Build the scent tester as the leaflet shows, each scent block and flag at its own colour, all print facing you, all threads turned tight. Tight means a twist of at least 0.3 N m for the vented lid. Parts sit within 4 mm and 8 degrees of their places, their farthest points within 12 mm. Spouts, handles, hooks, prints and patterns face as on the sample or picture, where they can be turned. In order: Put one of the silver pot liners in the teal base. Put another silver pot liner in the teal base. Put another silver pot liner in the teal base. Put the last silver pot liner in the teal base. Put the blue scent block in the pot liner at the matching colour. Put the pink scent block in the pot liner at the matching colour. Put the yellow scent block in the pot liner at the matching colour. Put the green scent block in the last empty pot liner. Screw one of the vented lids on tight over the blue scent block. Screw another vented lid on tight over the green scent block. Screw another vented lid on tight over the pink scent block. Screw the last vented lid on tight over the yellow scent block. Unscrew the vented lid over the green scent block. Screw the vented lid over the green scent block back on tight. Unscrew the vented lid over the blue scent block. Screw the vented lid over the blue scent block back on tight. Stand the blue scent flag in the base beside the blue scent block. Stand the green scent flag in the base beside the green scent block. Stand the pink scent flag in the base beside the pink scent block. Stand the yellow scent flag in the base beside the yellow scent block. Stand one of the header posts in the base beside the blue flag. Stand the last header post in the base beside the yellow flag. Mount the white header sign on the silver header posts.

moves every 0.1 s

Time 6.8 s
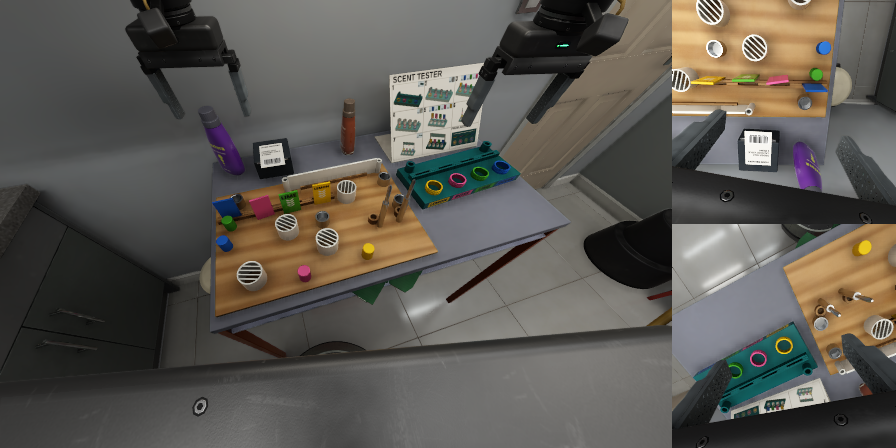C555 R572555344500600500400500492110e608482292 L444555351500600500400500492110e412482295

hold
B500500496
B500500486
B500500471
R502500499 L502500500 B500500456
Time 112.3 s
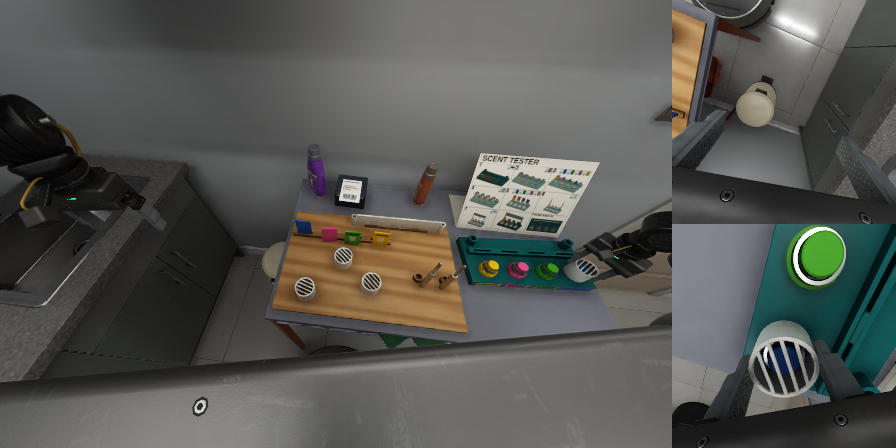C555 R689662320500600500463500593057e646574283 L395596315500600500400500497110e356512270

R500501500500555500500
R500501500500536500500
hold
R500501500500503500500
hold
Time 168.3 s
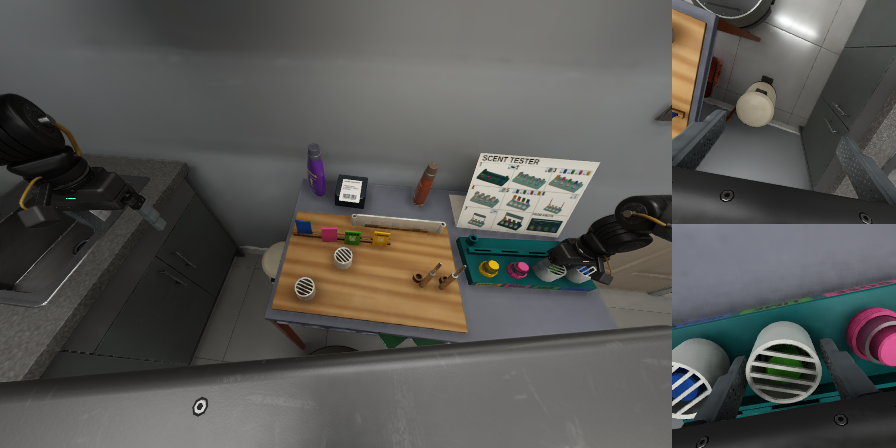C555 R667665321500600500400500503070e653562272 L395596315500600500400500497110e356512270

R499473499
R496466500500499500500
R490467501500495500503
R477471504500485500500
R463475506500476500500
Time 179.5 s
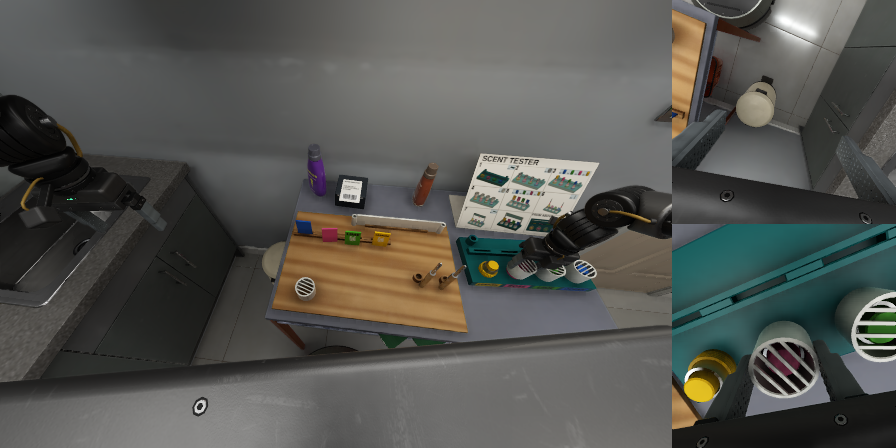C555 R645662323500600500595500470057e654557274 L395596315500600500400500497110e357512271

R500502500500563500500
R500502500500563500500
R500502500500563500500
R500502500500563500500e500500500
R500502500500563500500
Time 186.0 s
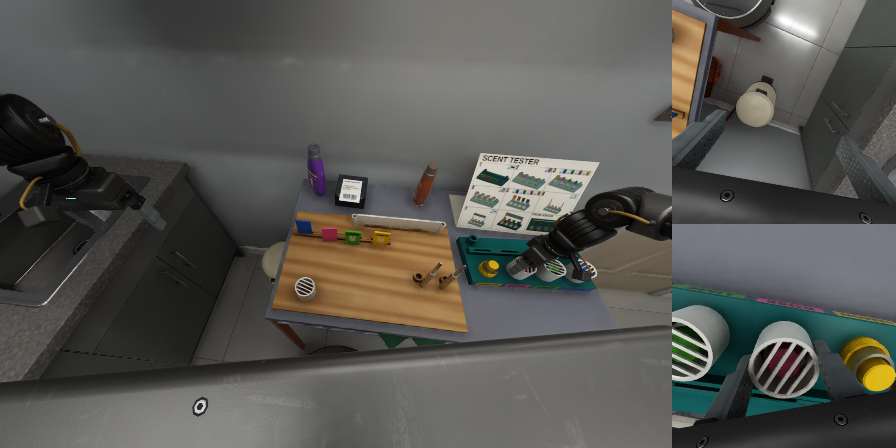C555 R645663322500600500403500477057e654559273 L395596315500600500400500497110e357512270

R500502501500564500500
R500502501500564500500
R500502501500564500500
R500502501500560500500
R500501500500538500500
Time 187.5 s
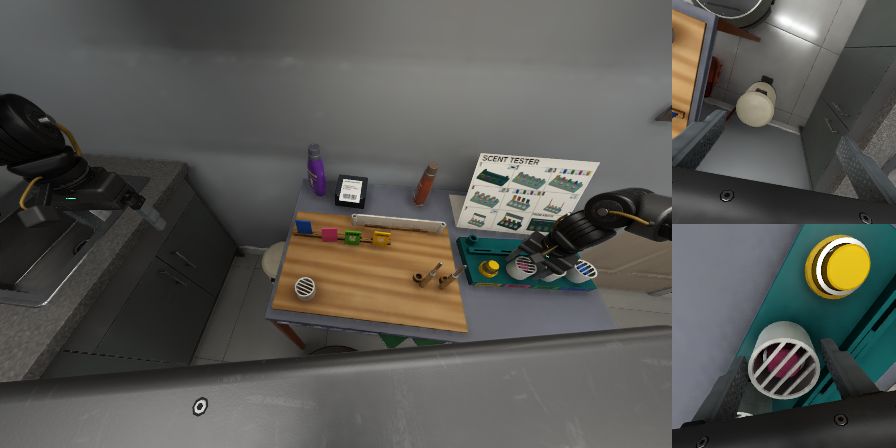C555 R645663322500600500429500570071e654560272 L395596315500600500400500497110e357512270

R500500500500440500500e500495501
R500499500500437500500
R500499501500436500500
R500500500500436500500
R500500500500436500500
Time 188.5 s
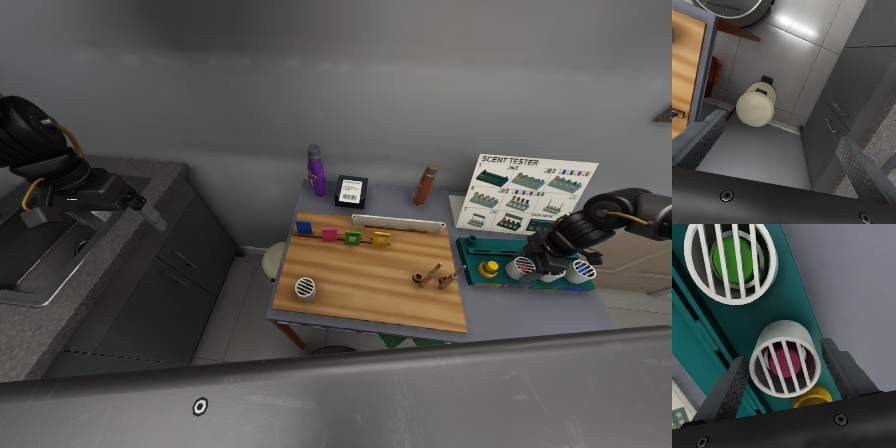C555 R644664323500600500488500401071e653558274 L395597315500600500400500497110e357512271

R500500499500437500500
R500499500500437500500
R500499500500436500500
R500500499500435500500
R500500500500436500500e500496501
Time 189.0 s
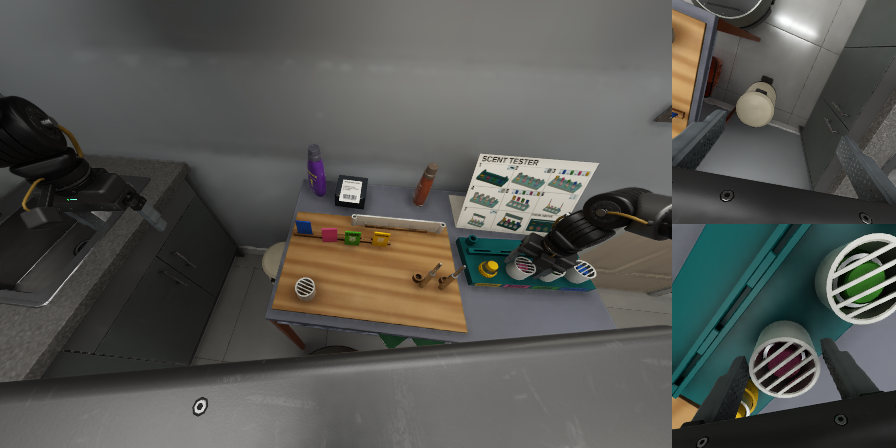C555 R644663322500600500584500446071e653558274 L395596315500600500400500497110e356512271

R500500500501440500460
R500499501501462500460
R500499499500484500460
R500500499500497500460
R500500499500500500490
R500500499500501500490
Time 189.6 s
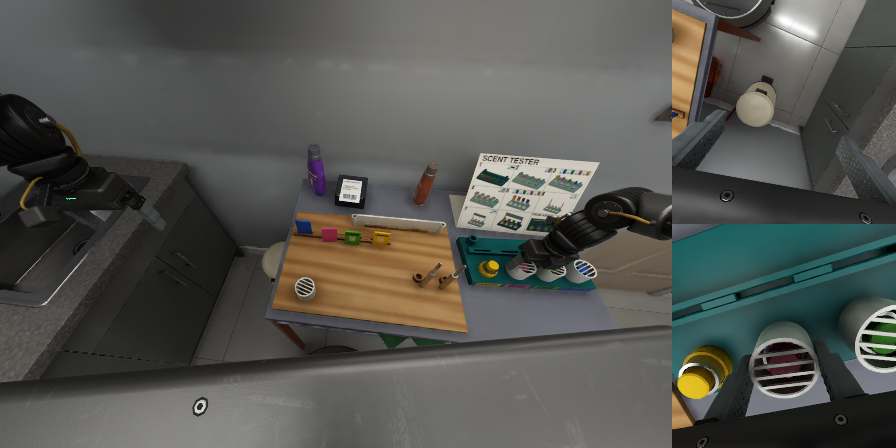C555 R644663323500600500599500489057e653557274 L395596315500600500400500497110e356512270

R500500499500505500490
R500501499500525500500
R500502499500548500500
R500502500500561500500
R499502500500564500500e499500503
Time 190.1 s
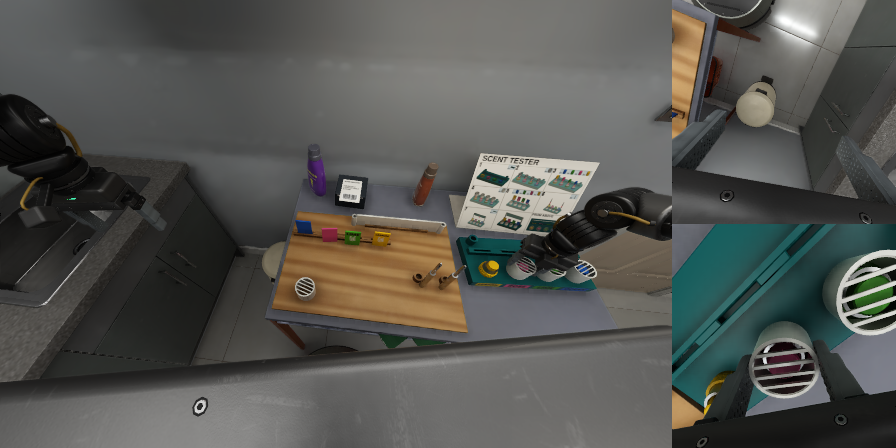C555 R645663323500600500579500438057e654557274 L395596315500600500400500497110e357512270

R499502500500564501500
R499502500500564501500
R499502500500564501500
R499502500500564501500
R499502500500565501500
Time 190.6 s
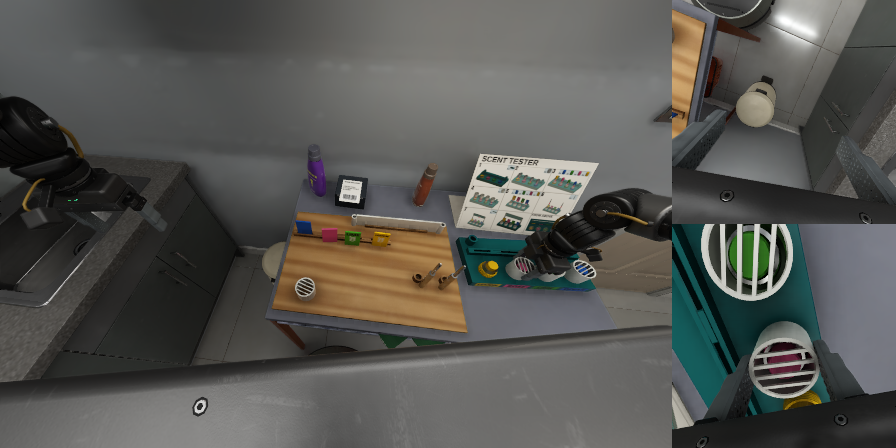C555 R645664322501600500479500402057e654559274 L395597315500600500400500497110e357512271

R499502500500565501500
R499502500500564501500
R499502500500565501500e500500501
R499502501501565501500
R499502501501565501500
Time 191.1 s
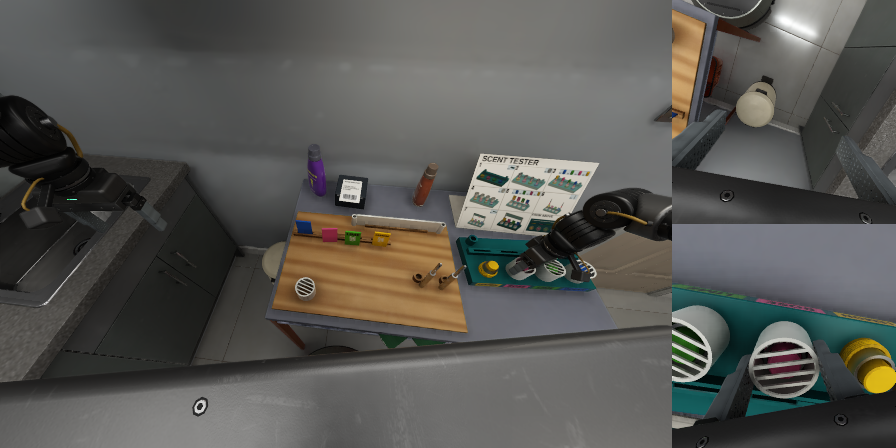C555 R645663322500600500403500476057e654559273 L395596315500600500400500497110e357512271

R499502501501564501500
R500502501501563500500
R500502501501564500500
R500502501501560500500
R500502501501540500500
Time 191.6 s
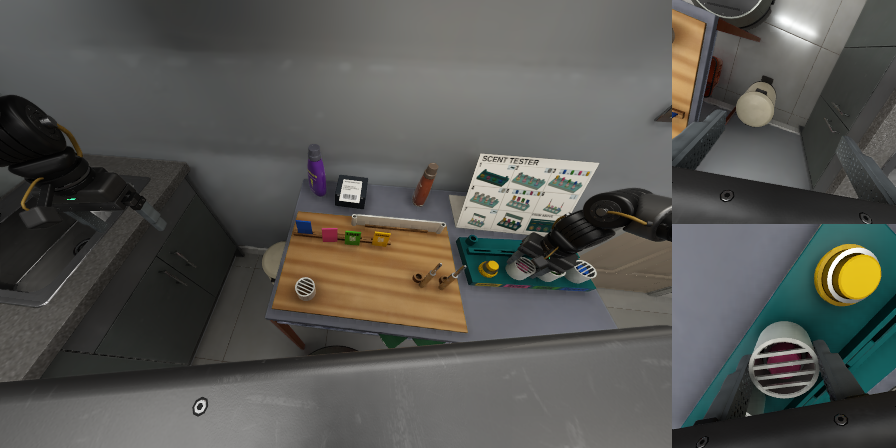C555 R645663322500600499435500576057e654560273 L395596315500600500400500497110e357512271

R500502501501517500500
hold
hold
R500502501501500500514
hold
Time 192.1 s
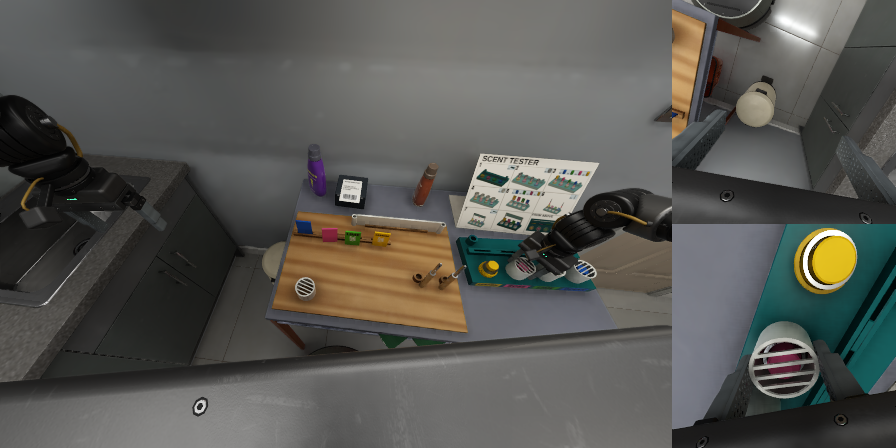C555 R645664322500600500447500585060e654561273 L395596315500600500400500497110e357512271

hold
hold
R500499500500496500500
R500499500500475500500e500496502
R500499500500453500500
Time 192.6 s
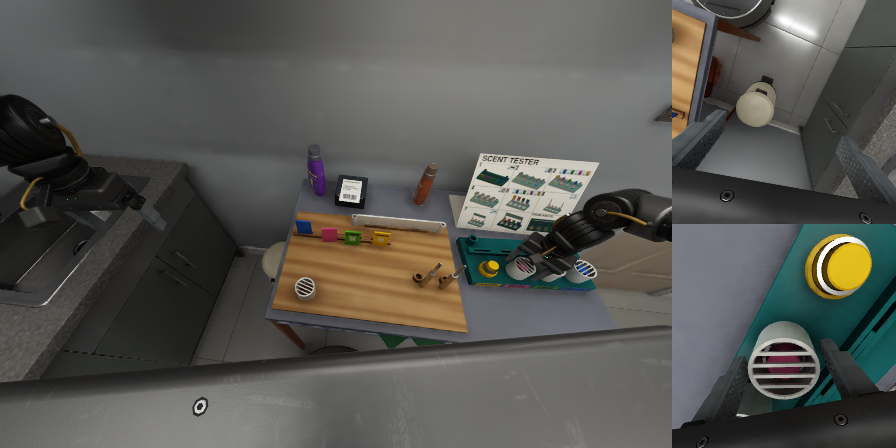C555 R645664323500600500429500570071e654560273 L395596315500600500400500497110e357512270

R500499500500440500500
R500500499500437500500
R500500500501435500500
R500500500501436500500
R500499500500436499500
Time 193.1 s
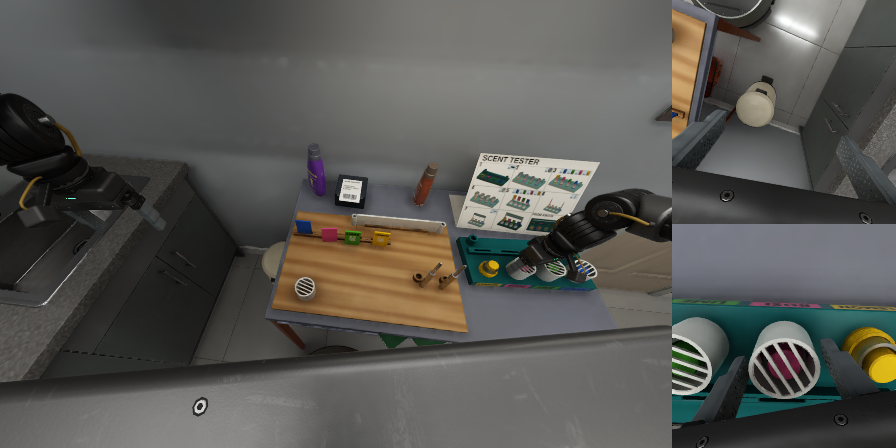C555 R645663322500600500405500468071e654559273 L395596315500600500400500497110e356512270

R499499500500436499500e499497505
R499500501500437500500
R500500500500437500500
R501500499500436500500
R501499499500435500500
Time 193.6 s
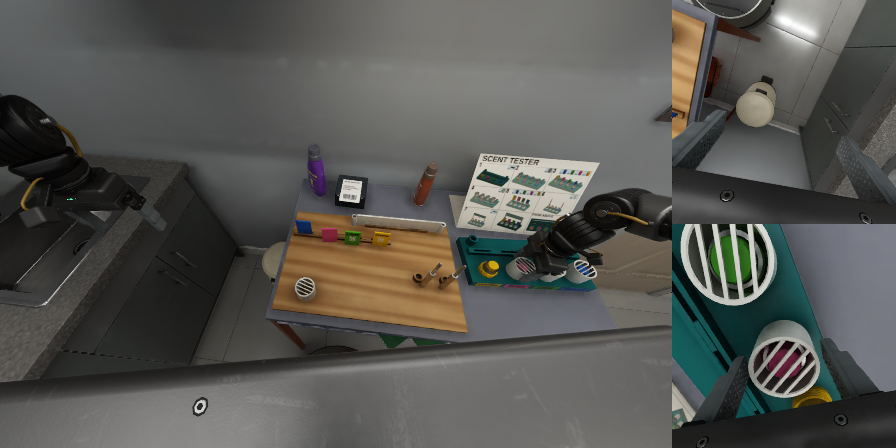C555 R644664322500600500487500401071e654558273 L395596315500600500400500497110e357512270

R500500500500436500500
R500500500500436499500e500496501
R500500500501437499500
R500499500500437500500
R500499499500436500500
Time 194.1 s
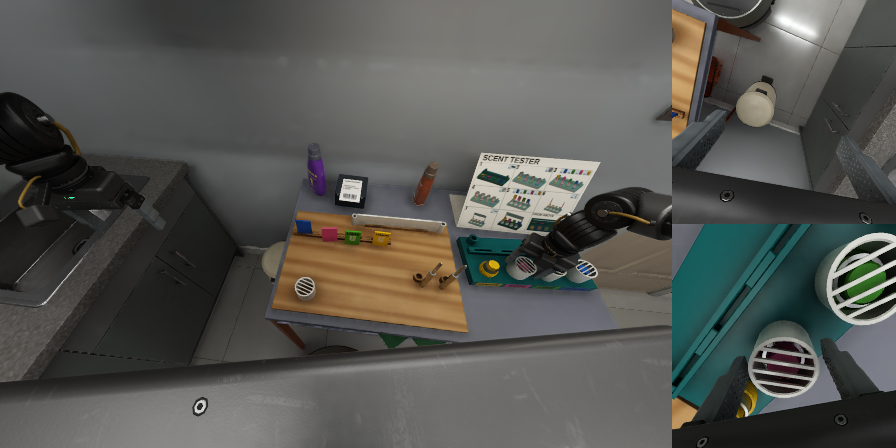C555 R645663322500600500584500446071e654557274 L395595315500600500400500497110e357511270

R500499500500441500460
R500500500500461500460
R500500501500484500460
R500500500500497500500
R500500500500500500460
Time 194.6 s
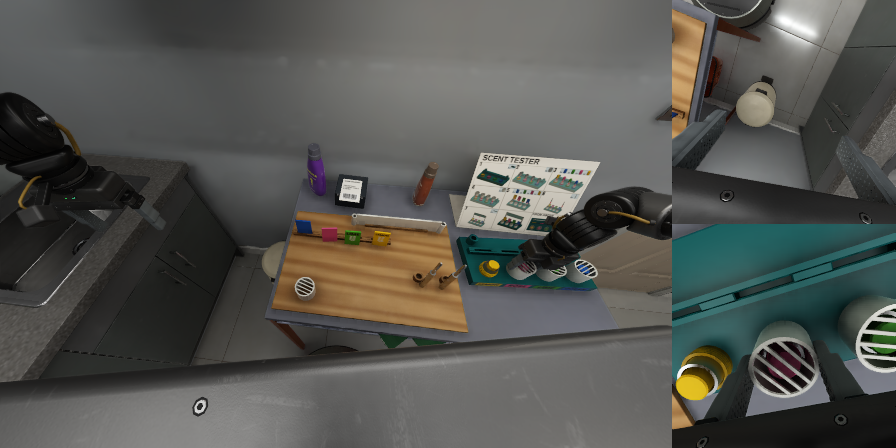C555 R645663322500600500599500489057e654557274 L395595315500600500400500497110e357511270

R500500500500500500490
R500500500500504500490e499497503
R500501500500523500490
R500502500500544500500
R500503500500556500500
R500503500500559500500
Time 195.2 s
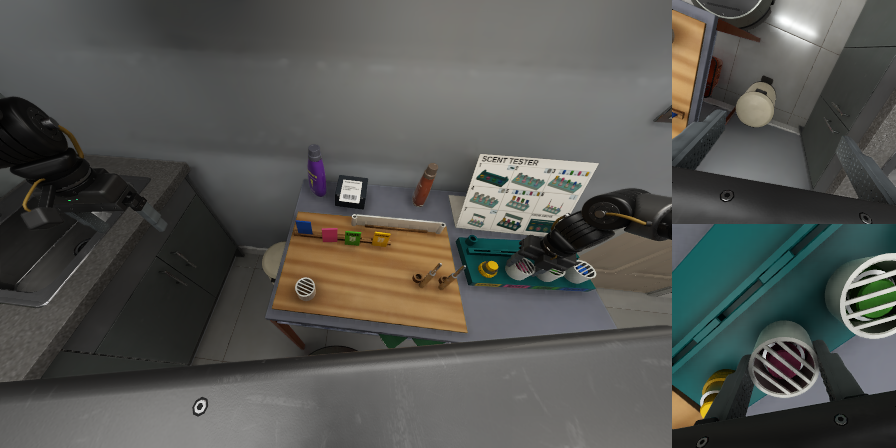C555 R645664323500600500582500442057e654558275 L395597315500600500400500497110e357512271

R500503500500560500500
R500503500500560500500
R500504500500560500500
R500504500500560500500e500501500
R500504500500559500500e500500500
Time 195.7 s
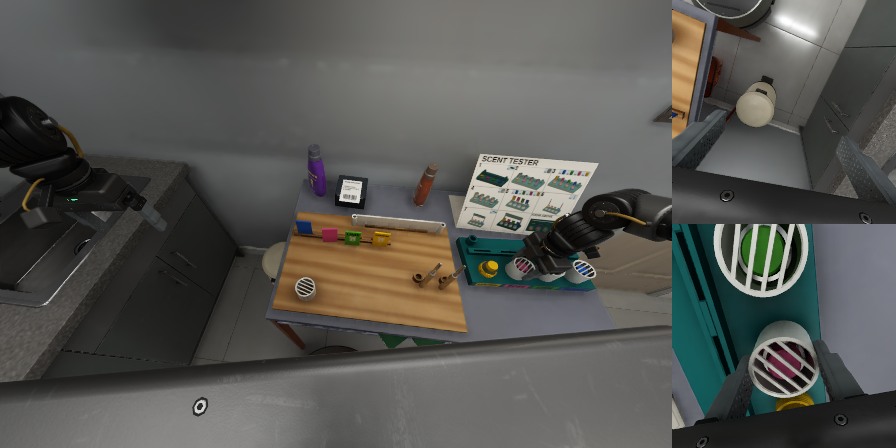C555 R645664323500600500491500400057e654559274 L395596315500600500400500497110e357512271

R500504500500559500500e500501500
R500505500500560500500e500502499
R500505500500560500500e499503501
R500505500500560500500
R500505500500560500500
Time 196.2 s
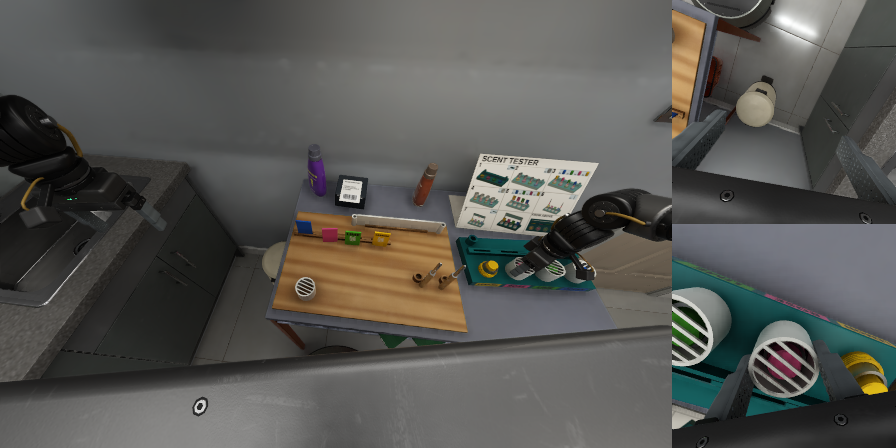C555 R645664323500600500410500457057e654560274 L395596316500600500400500497110e357512271

R500506500500559500500
R500506500500558500500
R500506500500559500500
R500506500500556500500
R500506500500537500500
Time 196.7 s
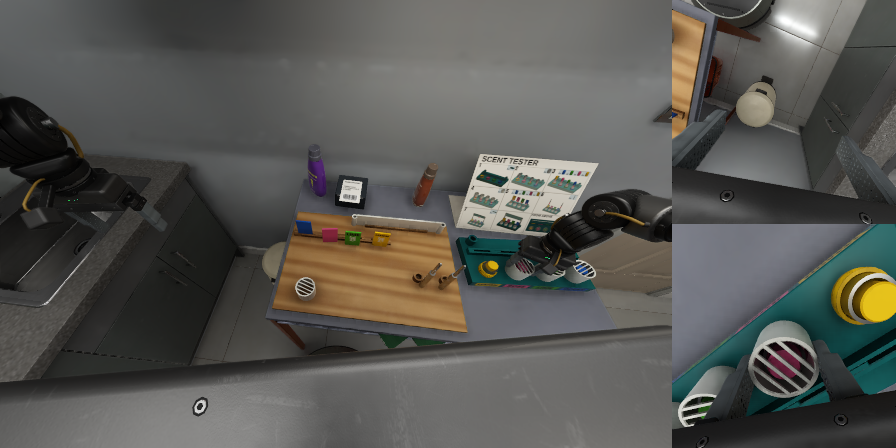C555 R645664323500600500416500554057e654561273 L395597316500600500400500497110e357512271

R500506500500516500500
hold
hold
R500506500500507500513
hold
hold
